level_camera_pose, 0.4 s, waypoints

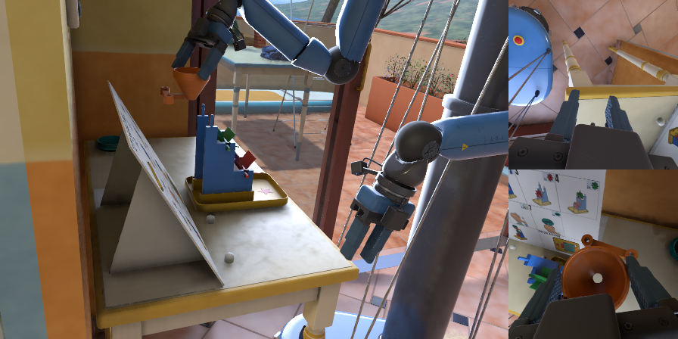R -136 186 1024, -40 81 -43, -73 0 68, 87. L 231 420 650, -29 96 -7, -90 -29 -32, 38. Base. Camera 471, 4 39 92, 100 -9 0
R466546506460581457427500568087 L558605412471596493410471468038 B500500500

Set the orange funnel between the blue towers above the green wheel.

R490538488462581456425500566077
